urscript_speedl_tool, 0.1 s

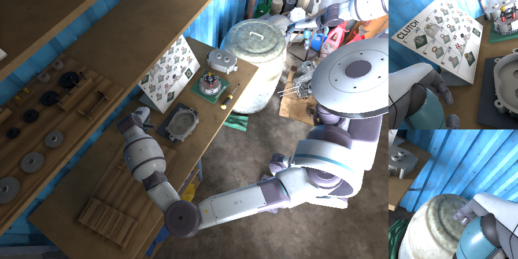R 560 1033 1072, 0 100 0, -68 0 73, 119, tips 21 -14 152, 30 130 154, 6 130 155. L -300 1071 554, 0 100 1, 6 0 -100, 10, tips 25 -37 133, 26 -80 135, 9 -54 93. Base. Camera 1185, -5 90 43, 100 5 0

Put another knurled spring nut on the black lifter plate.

speedl(in_tool([0.000, 0.000, 0.000, 0.00, 0.00, 0.00]), a=5) # right
rq_move(0) # right
set_thumb([0.000, 0.000, 0.000]) # right
set_index([0.000, 0.000, 0.000]) # right
set_middle([0.000, 0.000, 0.000]) # right
speedl(in_tool([-0.141, 0.102, 0.084, 0.04, 0.02, -0.55]), a=5) # left
rq_move(233) # left
set_thumb([0.000, 0.000, 0.000]) # left
set_index([0.000, 0.000, 0.000]) # left
set_middle([0.000, 0.000, 0.000]) # left
set_base([0.000, 0.000, 0.00])
